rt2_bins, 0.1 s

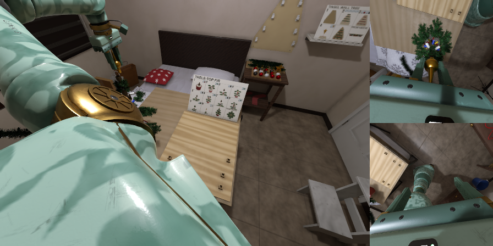R 337 -235 650, 0 0 -100, 0 -100 0, 110. L 137 719 544, 3 1 -100, -80 -60 -3, 32. Base. Head 56 49. Camera 60 65 819, 37 55 -75, 83 -56 0

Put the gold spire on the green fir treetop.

0 128 128 128 128 128 128 0 125 132 126 128 128 128 254 128 128 128 128 128
